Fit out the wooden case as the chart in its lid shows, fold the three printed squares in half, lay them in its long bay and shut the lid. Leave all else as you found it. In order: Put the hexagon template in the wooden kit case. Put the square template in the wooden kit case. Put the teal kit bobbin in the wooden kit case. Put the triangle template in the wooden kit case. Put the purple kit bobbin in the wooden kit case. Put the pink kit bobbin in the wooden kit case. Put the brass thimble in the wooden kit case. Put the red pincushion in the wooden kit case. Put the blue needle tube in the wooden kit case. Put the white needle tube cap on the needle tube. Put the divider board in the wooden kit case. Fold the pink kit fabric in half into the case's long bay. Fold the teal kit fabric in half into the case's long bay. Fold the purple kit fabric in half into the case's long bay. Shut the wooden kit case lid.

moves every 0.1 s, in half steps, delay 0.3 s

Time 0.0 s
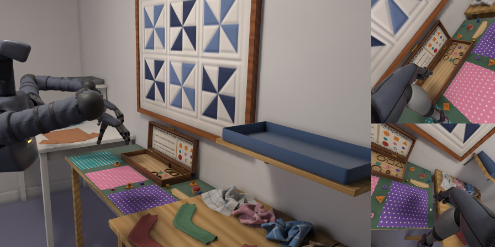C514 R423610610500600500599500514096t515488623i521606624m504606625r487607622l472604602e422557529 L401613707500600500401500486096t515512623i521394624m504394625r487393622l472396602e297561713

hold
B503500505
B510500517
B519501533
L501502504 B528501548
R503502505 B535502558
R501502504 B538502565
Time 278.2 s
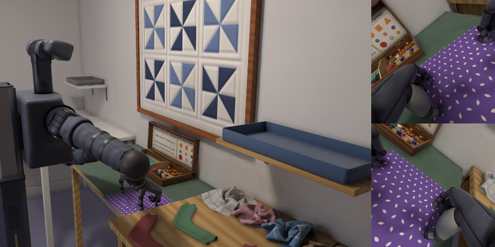C514 R462678599493599508580500560036t515511624i515582625m506543574r490540566l478540560e460599507 L436678638504599490410500455037t515489624i515418625m507456574r490459566l479461560e352652682

R495508495t501514498i501485498m500500497r500500497 L496508497t501486498i501515498m500500497r500500497l501499497
Rt501511498i501488498m500500497r500500497l501501498 L496508497t501486498i501511498m500500497r500500497l501500497
R498506498t500507499i500493499m500500497l500500498 L498508500t501489498m500500497l500500498
R496504497t500503500i500497500r500500498l500500498 L500506500t500504501i499494502m500500504r500501504l500501504
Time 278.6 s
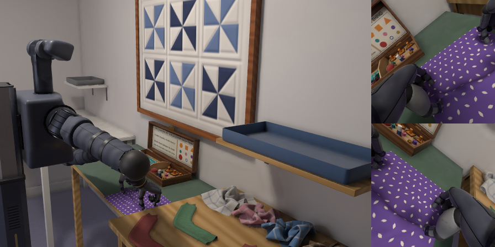C514 R461678599493599508580501560023t515521624i516573624m506543572r490540564l479540557e460599507 L436678638504599490410499456025t515481624i516427624m507456572r490459564l479461557e352652682

R496504497t500499501i500501501m501500500r500501500l501500500 L498506500i498490503m500500502r500500503l500501503
R496504497t499495502i499505502m500500502r500500502l501499502 Lt499507502i498492502m500500502r500500502
Rt499492502i499507502m500501504r500499503l500499504 L496508499i499492502m500500502r500500502l500500501
R496506497t499492502i499507502r500499503l500499504 L496508499i499492502
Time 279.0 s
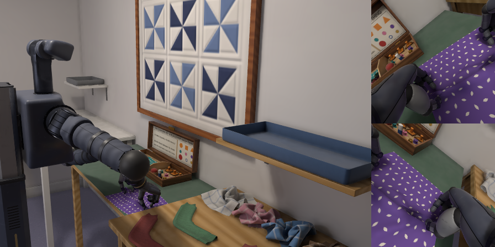C514 R460678598493599508580501560008t516530622i516563623m506543568r490540561l479540555e460599506 L435678637503599490410498456012t516473623i516436623m507456570r491460562l479461556e351652682

Rt499493501i499507501m500500502r500500502 Lt500505501i499492501
Rt499493501i499508501m500500502r500500502 Li499492501m499500501l500499501
Rt499493500i499508501m500500502r500501501l500500501 Li499492501
Ri499508501m500500502r500501501 Li499492501m500500501
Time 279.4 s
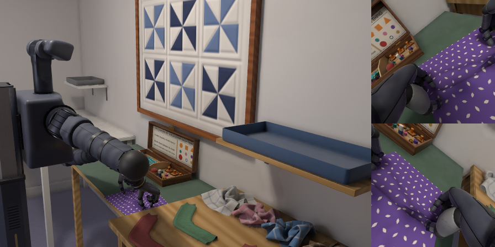C514 R460678598493599508580501560014t515527624i516566625m506544571r490539564l479539558e459599506 L434678637504599490410499456018t515477624i515432625m507457573r491460566l479462559e351652682

Rt500494500i499508501
Rt500497501
Ri499508502
Rt500504500i500500501l500500499 Li499493501
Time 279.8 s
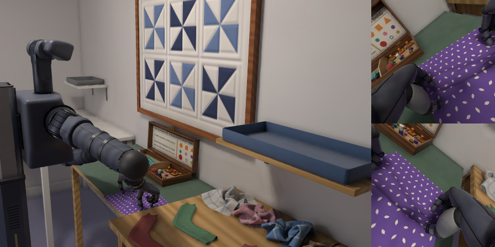C514 R460678598493599508580501560020t515521624i515569625m506544574r490540565l479539560e459599506 L434678637504599490410499456020t515478625i515430625m506457574r491460566l479461560e351652682

Rt501511498i501492499m500500497r500500498l500500498
Rt501513498i501490498r500500497l501500497 Lt500502501i499492501
Rt500507499i500494499m500500497 L502510502499500504500t500501501i499494501
Rm500500497r500500497l501501497 L500510502t500495499i500502500m500500499
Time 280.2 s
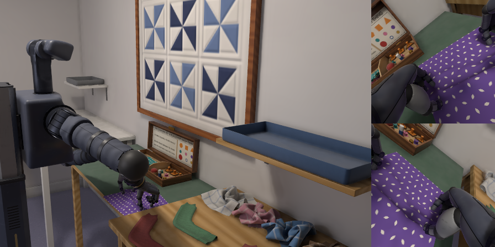C514 R459677598493599508580501560022t515520625i515570625m506544574r490540566l479539560e459599506 L434678637504599490410499456021t515478625i515429625m506457575r491460566l479461560e351652682

R497506495t500499500l500500498 L498510500t501489497i501510498m500500497r500500498l500500498
R495506495i500499500 L496510499t501483496i502515497r500500497
R495506495t500497501i500502501m500500504r499500504l500500503 L494510497499500504500m500500497l501500497
R495508495t500500501i500499500l500500504 Li501511497m500500497r500500497
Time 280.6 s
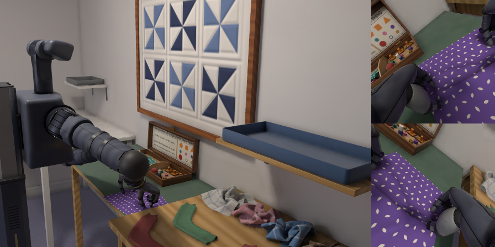C514 R460678598493599508580501560009t515531623i515565625m507544570r491540562l479539556e459599506 L434678637504599490410499456018t515476625i515430625m507456574r491460566l479461560e351652682

R495508495t500506499i501492498m500500502r500500501l500500502 L495506495t500495499i500507498m500500497r500500497l501499498
R495508495t501513497i502486496m500500497r500500497l500500498 L494504497i500505499m500500497l500500498
R493508495t501512497 L494504497t500497500i500504500m500500497r499500497l500500498
Ri501492498m500500497r500500497l501501497 L494504497t500496499m500500497l500500498
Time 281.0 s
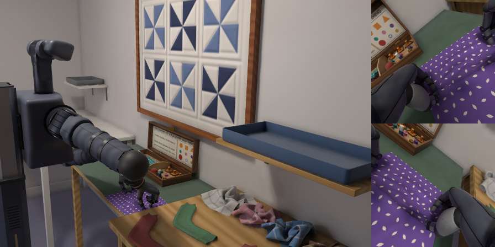C514 R459678597493599508580500560012t515529624i515566625m507543572r490540564l479539558e459599505 L434678637503599490410498456000t516462621i517443623m507456570r491460563l479461557e351653682

R498504498t500506498i500497499m500500497r500500497l501501498 L494504497t501495499i501505499m500500497r500499497l500499498
R498502498i500496500m500500497l501501498 Lt501494498i501506498m500500497l500499498
R496502497t500505498m500500497r500501497l500500498 L496506497m500499498r500499498l500499498
Rt501505499i501495499m500500497l500500498 L494506497i501507498r499499499
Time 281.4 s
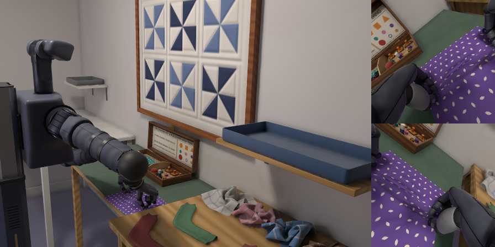C514 R458678596493599508580501560000t516539622i517554622m507543569r490540561l479540555e459599505 L433678636503599489410498456000t516460622i517445623m507456566r490460559l479460554e350653681

Rt501506499i501494498m500500497r500501498l500501498 Lm500499499r499499499l500499499
Rm500501498r500501498 Lr500499499
Rt501505499i501495498l500501499 Lt500494499i501506499r500498499
Rt500501500i500498500m500501499r499501499l500501499 Lt500497499i500503499
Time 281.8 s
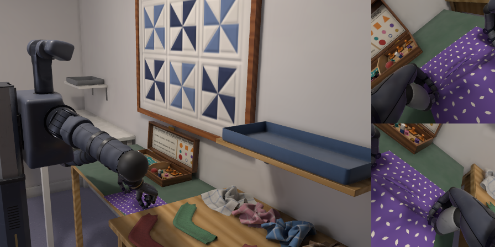C514 R458678596493599508580501560000t516540622i517554623m507544565r490541558l479540553e459599505 L432678636503599489410498456000t516460622i517446623m507456563r490459557l478459552e350653681

Rt500499501i500500501r499501500 Lt500498500i500502500
Rt500498501i500501501m500500501r500501501l500500501 Li500501500
Rm499499503r500500502l501499502 Lt500500501i500500501m500500501r500500501
Rm499499504r500499503l501499503 Lt500501501i500499501m500501503r500501502l501501502
Rt499498501i499502501m500499504r500499503l501499503 Lt500502501i500498501m500501504r500501503l501501503
Rt499497501i499503501m500500504r500499503l500499503 L498508500m500501504r500501504l501501503
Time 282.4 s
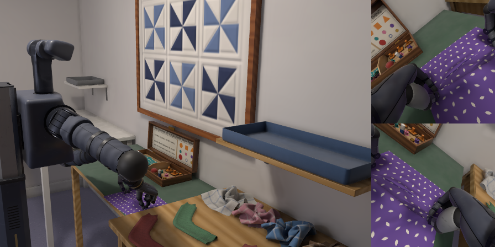C514 R458678596493599508580501560000t516540623i517554624m507545564r490542557l478542552e459599505 L432678636503599489410498456000t516460623i516446624m507455563r490457556l478458551e350653681

Rt500498501i500502501m500500503r500499503 Lt500501500i500499500m499500504l500501503
Rt500503499i500497499 Lt500496499i500503499r500501502
Rt501508497i501492497m500500499r500501499l501500499 Lt500492497i501508497m500499500r500500499l500500499
Rt501510496i502490496m500500497r500500497l501501498 Lt501489496i502510496m500500497r500499497
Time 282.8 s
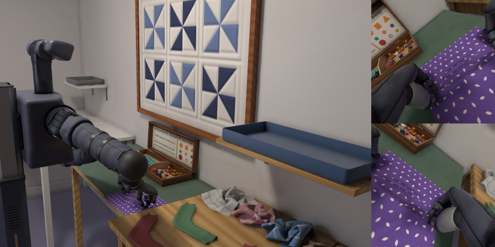C514 R458678596493599508580501560000t515539623i516555624m506544569r490541561l479540556e459599505 L432678636503599489410498456000t516461623i517445624m507456567r490458560l479459554e350653681

Rr500500497 Ll501499498
Rm500500497r500501497l500500498 Lm500500497r500499497l500499498
Rm500500497r500501497l500500498 Lm500500497l500499498
Rm500500497
Rm500501498r500501498l500501498 Lm500499498r500499499l500500499
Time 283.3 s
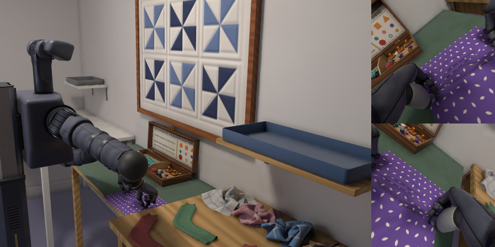C514 R458678596493599508580501560000t516540623i517554624m506544568r490541560l479540555e459599505 L432678636503599489410498456000t516460623i517446624m506456567r490458559l478460554e350653681

Rm500501498
hold
Rr499501499 L498506498
R498502500 L498504498
R498500500 L498502498
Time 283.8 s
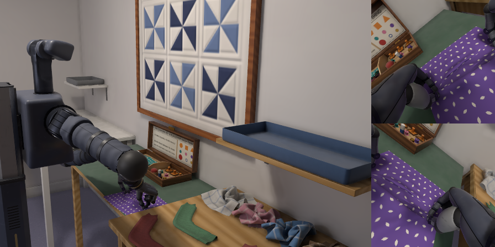C514 R458678596493599508580501560000t516540623i517554624m506545563r490542556l478541551e459599505 L432678636503599489410498456000t516460623i517446624m506455563r490457556l478459551e350653681

R500496500 L498498500
R500494500 L500496500
R500492500 L500492500e507496505
R500490500 L500488500
R500486500 L500488500
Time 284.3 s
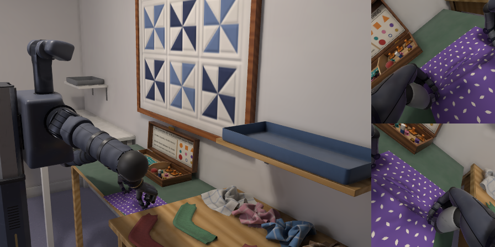C514 R458677596492599507580502560000t516540623i517554624m506545563r490543556l478542551e458598504 L432678636502599489410497456000t516460623i517446624m506455563r490457556l478459551e350653681

R500484500 L500486500
R500484500 L500484500
R500484500 L500482500
R500480500 L500480500
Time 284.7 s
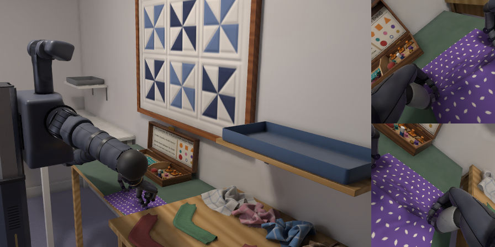C514 R458675596492599508580502560000t516540623i517554624m506545563r490543556l478542551e458598504 L432675636502599489410497456000t516460623i517446624m506455563r490457556l478459551e352652682

R500484500 L500484500
hold
hold
L500500500
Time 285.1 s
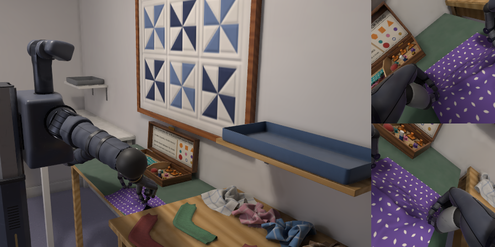C514 R458671596492599507580502560000t516540623i517554624m506545563r490543556l478542551e458596503 L432671636502599489410497456000t516460623i517446624m506455563r490457556l478459551e353652682

hold
hold
hold
hold
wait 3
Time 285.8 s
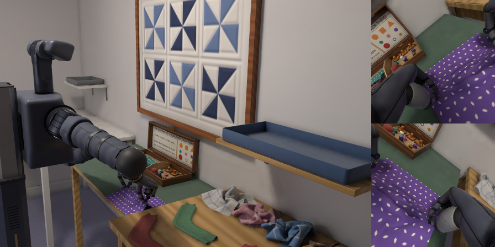C514 R458671596492599507580502560000t516541623i517553624m506545563r490543556l478542551e458596503 L432671636502599489410497456000t516460623i517446624m506455563r490457556l478459551e354652682

Rt500496502i499504502m500499508r501498507l501498506
Rt500498502i499502502m500499512r501497510l501497509
Rt500500502i499500502r500498509
Rt500492501i499508500l500500503
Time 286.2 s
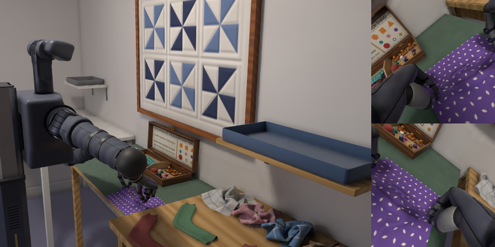C514 R458671596492599507580502560000t515542622i517552624m506545563r490543556l478541551e458596503 L432671636502599489410497456000t516460623i517446624m506455563r490457556l478459551e354652682

R500502502t500483500i499516499
R502504502i499515499
R502506500i499509500
R502506500t500497500
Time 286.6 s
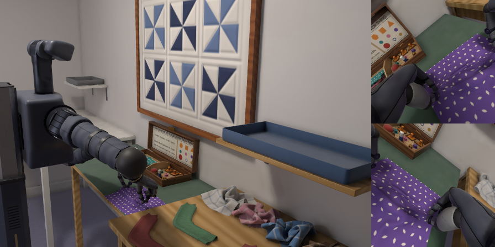C514 R458671596492599507580502560000t515536625i516558626m506544574r490540566l479539560e458596503 L432671636502599489410497456000t516460623i517446624m506455563r490457556l478459551e354652682

R500506502
R500504502
R500504502
R502506502
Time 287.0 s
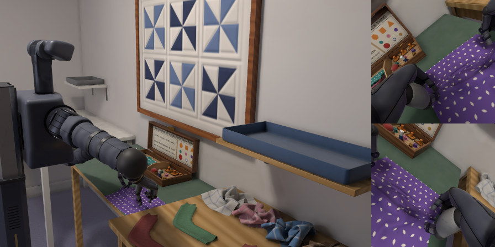C514 R458672596492599507580502560019t515523624i515570625m506544575r490540566l479539559e458596503 L432671636502599489410497456000t516460623i517446624m506455563r490457556l478459551e354652682

R502506500
R500506500500502502500
R500510500
R500514500
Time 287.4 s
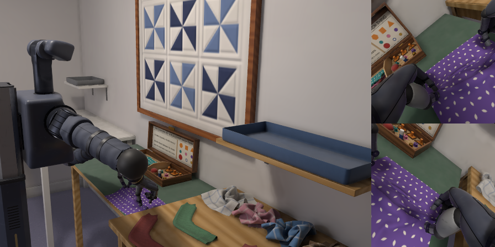C514 R458673597492599507580502560019t515523624i515570625m506544575r490540566l479539559e458597504 L432671636502599489410497456000t516460623i517446624m506455563r490457556l478459551e354652682

R500516500
R500514500
R500510500
hold
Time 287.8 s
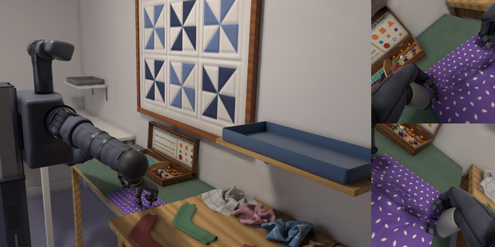C514 R458676597491599507581503559019t515523624i515570625m506544575r490540566l479539559e459598504 L432671636502599489410497456000t516460623i517446624m506455563r490457556l478459551e354652682

R500504500
hold
R498506500
Re505496505
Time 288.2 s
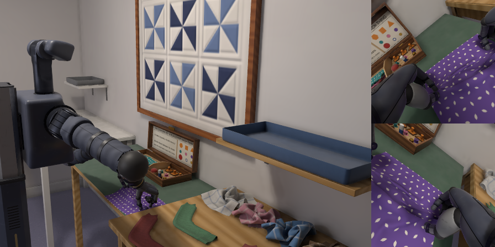C514 R458677597492599507581502559019t515523624i515570625m506544575r490540566l479539559e459599505 L432671636502599489410497456000t516460623i517446624m506455563r490457556l478459551e354652682

hold
hold
Ri500502501
hold
hold
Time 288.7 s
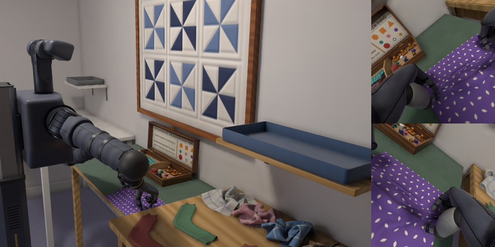C514 R458678597492599508581502559019t515523624i515569625m506544575r490540566l479539559e459598505 L432671636502599489410497456000t516460623i517446624m506455563r490457556l478459551e354652682

hold
Rt500501500i500499500
R496506497t501506499i501494499m500500499r500500499l500500499
R494506497t501512498i502488498m500500497r500500497l500500497
R493506497t501514497i502485496l501500497
Rt500511497i501487496m500500497r500500497l501501497
R494502497t500507498i500492498m500500497r500500497l501501498
Rm500500497l501501498
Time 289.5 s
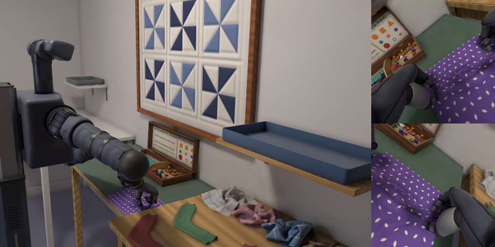C514 R458678597492599508581502559007t516532623i516563624m507544572r490540564l478539558e459598505 L432671636502599489410497456000t516460623i517446624m506455563r490457556l478459551e354652682

R498500498t500500501i500501501m500500497r500500497l500500498
R496500497t499497502i499504502m500500497l500500498
Rt500498501i500502501m500500497r500501498l500500498
R496502497t500500501i500500501m500500497l500501499
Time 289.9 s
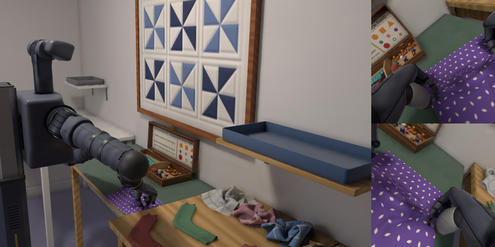C514 R457678596492599507581502559000t516538621i517554622m507544569r490540561l479540555e459599505 L432671636502599489410497456000t516460623i517446624m506455563r490457556l478459551e354652682

R496502497t500503500i500497500m500501498r500501498l500501499
Rt500504499i500496499m500501498r500501498l500501499
Rt500504499i501495499l500501499
Rt500502499i500497499r500501499
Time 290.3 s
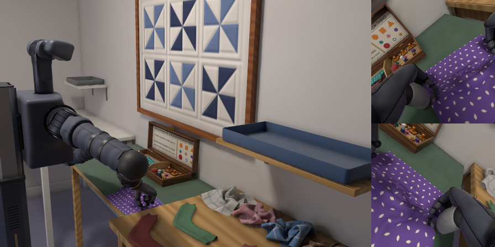C514 R456678596492599508581502559000t516538623i517555624m507544565r490541559l479541553e459598505 L432671636502599489410497456000t516460623i517446624m506455563r490457556l478459551e354652682

Rt500501500i500499500
Rt500500501i500500501m500500501r500501501l501499501
Rt500499501i500501501m500499503r500500502l501499502
Rm500499504r500499503l501499503
Rm500499504r500499503l500499503
Rm500500503r500499503l500499503
Rt500503499i500498499m500500503
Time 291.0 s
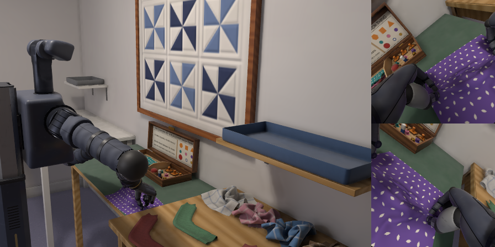C514 R456678596492599508581502559000t516538624i517554624m507545565r490542558l479541552e459598504 L432671636502599489410497456000t516460623i517446624m506455563r490457556l478459551e354652682

Rt500508498i501493498m499500500l501500500
Rt501511496i502489496m500500497r500501498l500501498
Rt501511496r500500497
Ri502489496m500500497r500500497l500500498
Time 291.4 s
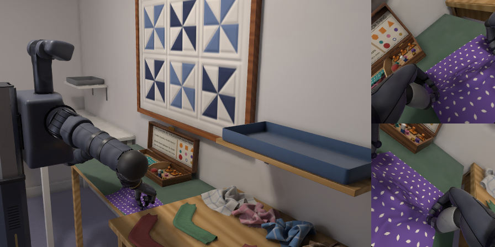C514 R456678596492599508581502559000t516539623i517554624m507544570r490541562l479540556e459598504 L432671636502599489410497456000t516460623i517446624m506455563r490457556l478459551e354652682

Rm500500497r499501497l500501498
Rl500501498
Rt501512496m500501498r500501498l500501498
Rm500501498r500501498
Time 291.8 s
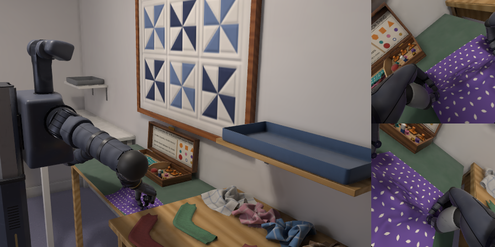C514 R456678596492599508581502559000t516539624i517553624m507544566r490541559l479540554e459598504 L432671636502599489410497456000t516460623i517446624m506455563r490457556l478459551e354652682

hold
R498502500
R498500500
R500498500i502488496
R500492500
R502486502t500508497i500493497 L502498500
R502484502t499506498i499496498 L502496500500500498500
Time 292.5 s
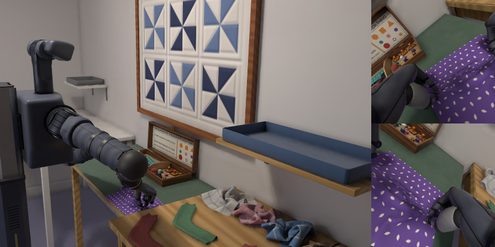C514 R456678595492599507581502559000t516539624i517553625m507545563r490543556l478542551e459598504 L432671636502599489410497456000t516460623i517446624m506455563r490457556l478459551e354652682

R502484502500498500500m500500501r500500501 L502496502
R502484502m500500502l501500501 L502498502
R504484503 L502498500
R504484503498500498500r500500501 L502496500
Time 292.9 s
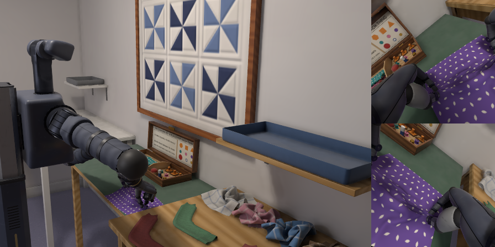C514 R456675596492599507581502559000t515538624i516553625m507545563r490543556l478542551e458597504 L432670636503599490410498456000t516460623i517446624m506455563r490457556l478459551e354652682

R502484502l500499501 L502496502
R502484502 L504494503500498498500
R505484505502500498500 L505488505
R509480508 L509480508501500496500
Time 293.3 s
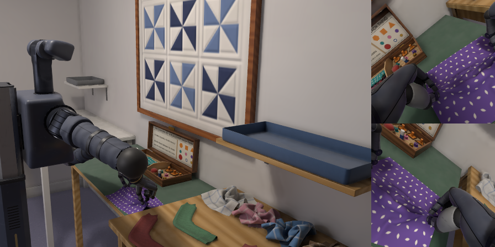C514 R457672596492599507580502560000t515539624i516553625m507545564r490543557l479542552e458596503 L433670636503599490410498456000t516460623i517446624m506455563r490457556l478459551e354652682

R510474510502498498500 L510474510503500496500
R512470512503498496500m500499501 L510472512503500496500
R511470514503500496500 L510470512503500496500
R512472512503500496500 L512470512503500496500
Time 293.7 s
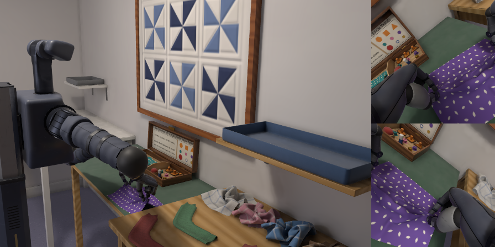C514 R458668597493599508580501560000t515539624i516553625m507545564r490543558l478541553e458595503 L434667637505599490411500455000t516460623i517446624m506455563r490457556l478459551e355651682

R514470513503500496500 L512470512501500496500e516488511
R511470514503500496500 L510472514501500496500e514488513
R509472518503498496500 L509472518503498496500e512488511
R509472518503498496500 L507472518503498496500
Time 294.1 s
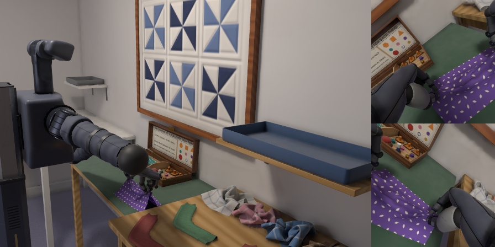C514 R461662600495599509580498560000t515539624i516553625m507544565r490543558l478541553e459593503 L436662639507599492411503455000t516460623i517446624m506455563r490457556l478459551e359649683

R506472520503500496500 L507472518503500494500
R504472521503500496500 L504474521
R504474521503500494500 L504474523503500496500
R504474521503500494500 L504474523503500494500
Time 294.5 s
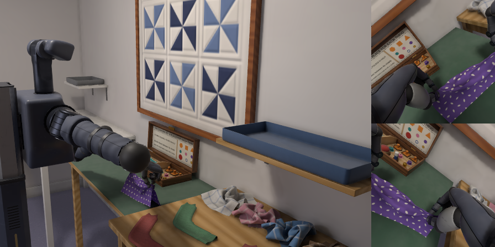C514 R464655604498599512579494561000t515539624i516553625m507544565r490543558l478541553e460592505 L439654643510599493411506454000t516460623i517446624m506455563r490457556l478459551e361647685

R504474523503500496500 L504474521
R504474523503500496500 L504474521501498496500
R506474522503500496500 L504474521503498494500
R504474521503498496500e513488519 L502474521503500494500
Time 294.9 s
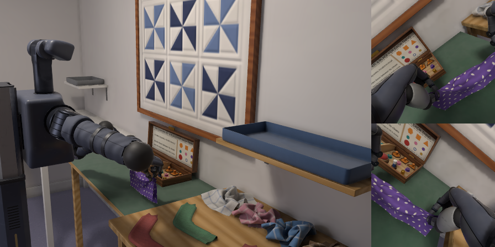C514 R465649608502599514579490561000t515539624i516553625m507544565r490543558l478541553e463592508 L440649648514599495411510455000t516460623i517446624m506455563r490457556l478459551e362645688

R502476521503500496500e513492517 L502476519
R503480517503500496500e508500512 L503480517500500498500
R502486511e506496509 L502486513
R503492507502500498500e503496505 L501492506502500498500
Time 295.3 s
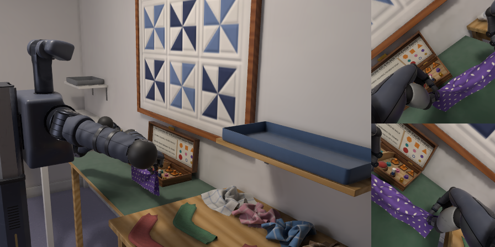C514 R466644613504599516578487561000t515539624i516553625m507544565r490543558l478541553e466591512 L441643653517598497412514454000t516460623i517446624m506455563r490457556l478459551e363643691

hold
R500500500500500500500
hold
hold
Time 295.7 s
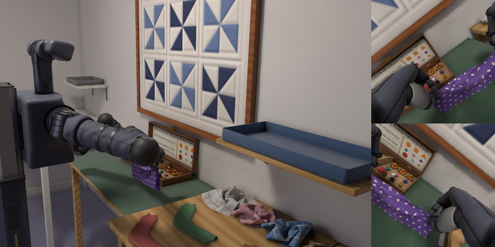C514 R467640616506598517578485561000t515539624i516553625m507544565r490543558l478541553e467590515 L442640656518598498412515454000t516460623i517446624m506455563r490457556l478459551e363641693

hold
hold
hold
hold
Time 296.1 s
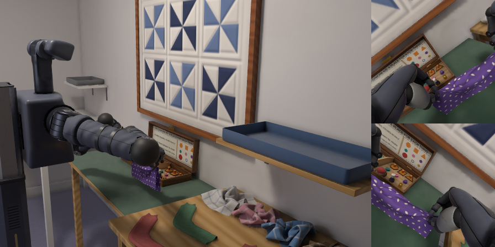C514 R467640616506598517578485561000t515539624i516553625m507544565r490543558l478541553e467590515 L442640656519598498412516454000t516460623i517446624m506455563r490457556l478459551e363641693

hold
hold
hold
hold
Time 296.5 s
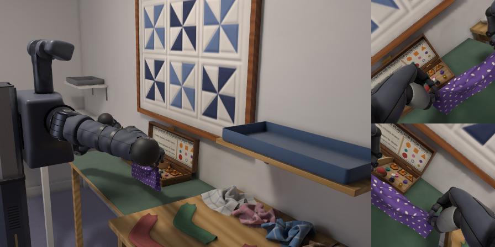C514 R467640616506598517578485561000t515539624i516553625m507544565r490543558l478541553e467590515 L442640656519598498412516454000t516460623i517446624m506455563r490457556l478459551e363641693

hold
hold
R493498513 L493498513
R487498526 L487498526500500498500
